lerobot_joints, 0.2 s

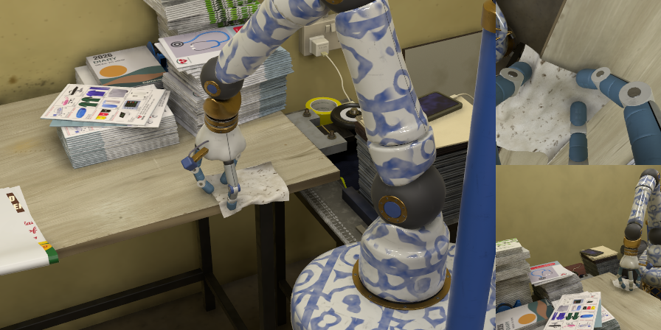R joints 14 13 -2 125 -12 32 40, 438 -130 775, 14 -16 -98, 69 -70 21, 48, tips 0 -59 147, 22 -6 145, -12 7 147. Torso joints 359. Camera -121 1049 1648, 33 -77 -54, -93 -37 -4
{"j1.pos": 13.6, "j2.pos": 13.4, "j3.pos": -1.5, "j4.pos": 125.2, "j5.pos": -11.6, "j6.pos": 31.7, "j7.pos": 39.9, "grip.pos": 34, "thumb_x.pos": 0.0, "thumb_y.pos": -58.7, "thumb_z.pos": 146.6, "index_x.pos": 22.1, "index_y.pos": -6.4, "index_z.pos": 145.5, "middle_x.pos": -12.1, "middle_y.pos": 7.1, "middle_z.pos": 146.8, "t1.pos": 359.4}

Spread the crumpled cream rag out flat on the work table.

{"j1.pos": 18.6, "j2.pos": 18.0, "j3.pos": 1.1, "j4.pos": 118.0, "j5.pos": -4.1, "j6.pos": 41.6, "j7.pos": 30.8, "grip.pos": 34, "thumb_x.pos": 0.0, "thumb_y.pos": -57.9, "thumb_z.pos": 146.6, "index_x.pos": 24.4, "index_y.pos": -0.7, "index_z.pos": 149.4, "middle_x.pos": -12.2, "middle_y.pos": 7.2, "middle_z.pos": 146.8, "t1.pos": 358.9}
